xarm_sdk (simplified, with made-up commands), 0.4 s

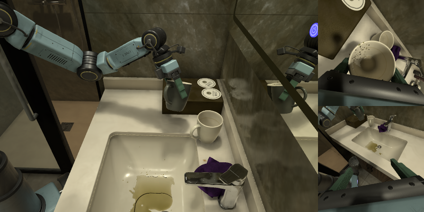R 408 -68 285, 10 78 -62, 99 -2 14, 110. L 394 639 169, 50 10 -86, 82 -36 44, 88. Camera 820 148 622, -57 53 -62, 68 73 0
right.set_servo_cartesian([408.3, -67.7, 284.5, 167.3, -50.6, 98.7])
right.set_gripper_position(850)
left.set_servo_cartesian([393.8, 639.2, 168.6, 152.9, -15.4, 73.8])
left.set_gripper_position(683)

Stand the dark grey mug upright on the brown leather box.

right.set_servo_cartesian([407.9, -67.8, 284.6, 167.2, -50.6, 98.7])
left.set_servo_cartesian([357.3, 734.9, 171.1, 166.2, -26.8, 68.8])
left.set_gripper_position(607)
